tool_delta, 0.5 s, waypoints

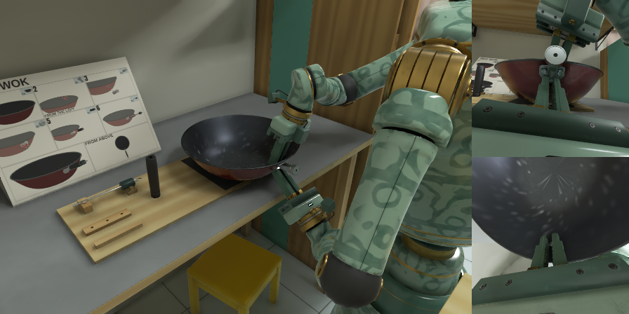R 101 450 763, -30 95 -1, 63 21 75, 9. L 113 478 747, -54 -56 63, 70 12 70, 7. Base. Camera 537, 0 50 87, 100 -1 0

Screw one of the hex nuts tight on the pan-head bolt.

R500500500500500500497 L500501500500500487515 B500500500
